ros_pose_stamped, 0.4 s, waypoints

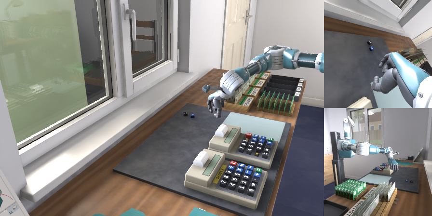R 591 -231 827, 1 1 -100, 40 -92 -1, 17, tips 17 25 107, 17 69 107, 6 44 74, -10 40 66, -21 39 59. Base. Camera 656 982 1413, 13 -90 -42, -99 -13 -1
pose: {position: {x: 0.5908, y: -0.2312, z: 0.8269}, orientation: {x: -0.979, y: -0.203, z: -0.008, w: 0.006}}
gripper: {position: 0.0169}
thumb: {thumb_x: 0.0169, thumb_y: 0.0246, thumb_z: 0.1066}
index: {index_x: 0.0170, index_y: 0.0691, index_z: 0.1074}
middle: {middle_x: 0.0065, middle_y: 0.0437, middle_z: 0.0742}
ring: {ring_x: -0.0104, ring_y: 0.0405, ring_z: 0.0656}
little: {little_x: -0.0213, little_y: 0.0393, little_z: 0.0594}
base: {forward: 0.0000, left: 0.0000, turn_left: 0.000}

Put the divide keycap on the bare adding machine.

pose: {position: {x: 0.6786, y: -0.3158, z: 0.7970}, orientation: {x: -1.000, y: -0.025, z: 0.002, w: 0.000}}
gripper: {position: 0.0170}
thumb: {thumb_x: 0.0168, thumb_y: 0.0245, thumb_z: 0.1066}
index: {index_x: 0.0169, index_y: 0.0691, index_z: 0.1075}
middle: {middle_x: 0.0065, middle_y: 0.0437, middle_z: 0.0743}
ring: {ring_x: -0.0104, ring_y: 0.0405, ring_z: 0.0650}
little: {little_x: -0.0216, little_y: 0.0392, little_z: 0.0588}
base: {forward: 0.0000, left: 0.0001, turn_left: 0.000}
